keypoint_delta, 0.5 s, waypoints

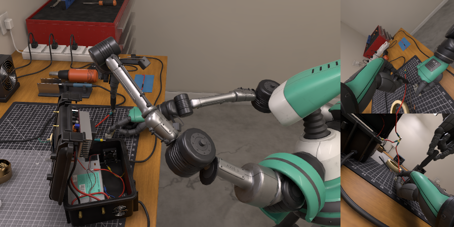R -125 692 868, -52 86 -3, -85 -52 -6, 0, tips 33 78 94, 29 110 122, 5 40 64, -10 37 59, -22 37 55. L -158 528 881, -12 99 6, -3 6 -100, 2, tips 17 -37 124, 15 -63 126, 7 -45 63, -10 -43 56, -22 -42 51. Camera 685, 2 56 83, 100 -3 0

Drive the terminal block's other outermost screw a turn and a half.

R498503500503502501502502501t499500500i499493502m500500500r500500500l500500500 L499492503505500499492500488t502481492i503519493m500501501r500500500l501500501
